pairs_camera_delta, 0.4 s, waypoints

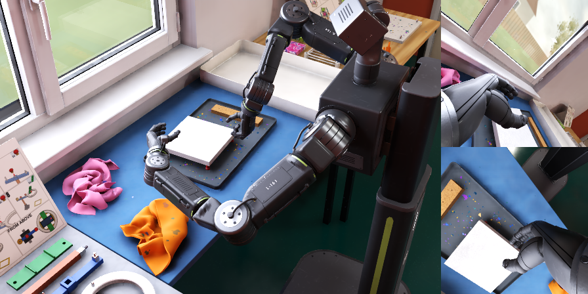R 37 -67 1817, -74 14 66, 45 83 32, 31, tips 13 17 105, 19 61 105, 6 61 106, -8 34 55, -18 33 50. L -154 -53 1702, 57 -43 69, 82 34 -47, 43, tips 12 -12 105, 18 -66 106, 3 -67 106, -11 -68 102, -23 -69 92. Base. Camera 1193, -1 -79 -61

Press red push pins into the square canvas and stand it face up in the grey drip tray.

done
